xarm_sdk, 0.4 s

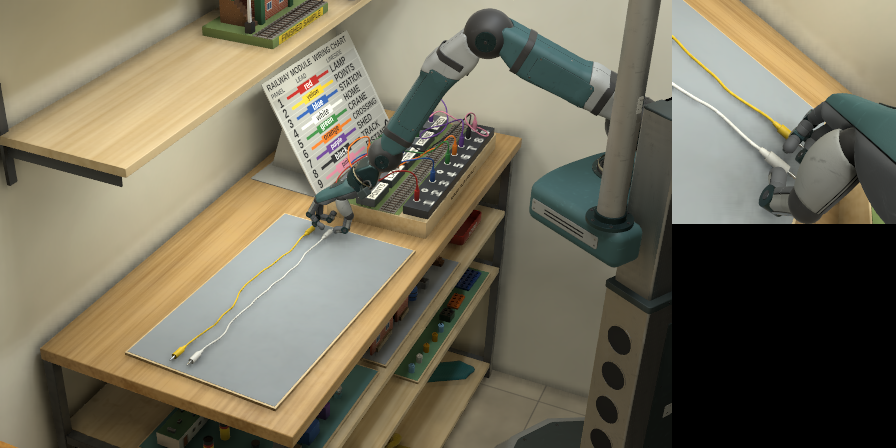R 507 433 839, -7 12 -99, 85 53 0, 11, tips 18 29 106, 17 65 108, 6 44 74. Base. Camera -1200 1541 2102, 71 -47 -52, -55 -84 0
arm.set_servo_cartesian([506.7, 433.2, 839.5, -179.9, -7.8, 121.8])
arm.set_gripper_position(96)
arm.move_thumb(17.6, 28.7, 106.4)
arm.move_index(17.5, 65.1, 107.5)
arm.move_middle(6.5, 43.9, 74.3)
base.move(0.0, 0.0, 0.0)

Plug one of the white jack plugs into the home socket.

arm.set_servo_cartesian([504.1, 432.0, 825.0, -180.1, -7.7, 121.6])
arm.move_thumb(17.1, 27.9, 106.3)
arm.move_index(17.9, 64.8, 107.6)
arm.move_middle(6.4, 44.0, 74.6)
